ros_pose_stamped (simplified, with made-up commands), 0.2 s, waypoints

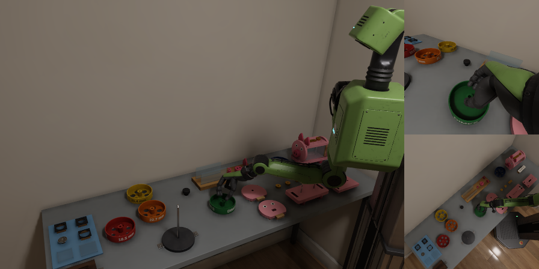R 490 -184 64, 27 36 -89, 80 -60 0, 30, tips 15 24 125, 23 69 126, 6 69 125, -10 40 67. Base. Camera 342 968 904, 19 -88 -43, -97 -22 2
pose: {position: {x: 0.4901, y: -0.1836, z: 0.0638}, orientation: {x: -0.869, y: -0.436, z: -0.207, w: 0.106}}
gripper: {position: 0.0296}
thumb: {thumb_x: 0.0152, thumb_y: 0.0243, thumb_z: 0.1247}
index: {index_x: 0.0233, index_y: 0.0693, index_z: 0.1258}
middle: {middle_x: 0.0059, middle_y: 0.0686, middle_z: 0.1251}
ring: {ring_x: -0.0100, ring_y: 0.0401, ring_z: 0.0666}
base: {forward: 0.0000, left: 0.0000, turn_left: 0.000}

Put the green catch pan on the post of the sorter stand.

pose: {position: {x: 0.4901, y: -0.1847, z: 0.0537}, orientation: {x: -0.869, y: -0.436, z: -0.208, w: 0.106}}
gripper: {position: 0.0276}
thumb: {thumb_x: 0.0152, thumb_y: 0.0263, thumb_z: 0.1237}
index: {index_x: 0.0233, index_y: 0.0673, index_z: 0.1248}
middle: {middle_x: 0.0059, middle_y: 0.0676, middle_z: 0.1251}
ring: {ring_x: -0.0100, ring_y: 0.0401, ring_z: 0.0667}
base: {forward: 0.0002, left: 0.0000, turn_left: 0.000}
